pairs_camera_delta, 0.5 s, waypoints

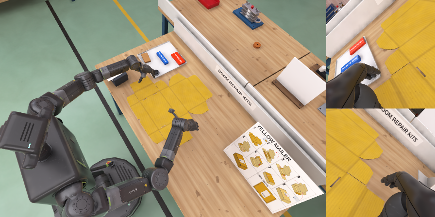R 142 130 1279, -13 52 84, 83 -41 38, 96, tips 15 -12 123, 21 106 124, 4 106 125, -13 107 122, -28 104 102. L -116 -211 1463, -13 52 84, -83 40 -38, 96, tips 15 12 123, 21 -106 124, 4 -106 125, -13 -107 122, -28 -104 102. Base. Camera 2060, 1 -46 -89

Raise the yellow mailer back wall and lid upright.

R: position x=-9 y=+16 z=+36 rotation rx=-0.1 ry=+0.0 rz=+0.0 thumb thumb_x=+0 thumb_y=+0 thumb_z=+0 index index_x=+0 index_y=+0 index_z=+0 ring ring_x=+0 ring_y=+0 ring_z=+0 | L: position x=-3 y=+19 z=+28 rotation rx=-0.1 ry=+0.0 rz=+0.0 thumb thumb_x=+0 thumb_y=+0 thumb_z=+0 | base forward=+0 left=+0 turn_left=+0.0
